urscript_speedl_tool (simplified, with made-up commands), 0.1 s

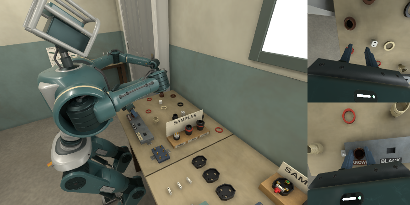R -171 559 780, 30 94 19, 53 0 -85, 33. L -18 517 999, 1 100 0, 29 0 -96, 38. Base. Camera 598, -4 53 85, 100 8 0

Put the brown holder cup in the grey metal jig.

right: speedl(in_tool([0.000, 0.000, 0.000, 0.00, 0.00, 0.00]), a=5)
right: rq_move(155)
left: speedl(in_tool([0.000, 0.000, 0.000, 0.00, 0.00, 0.00]), a=5)
left: rq_move(167)
set_base([0.000, 0.000, 0.00])
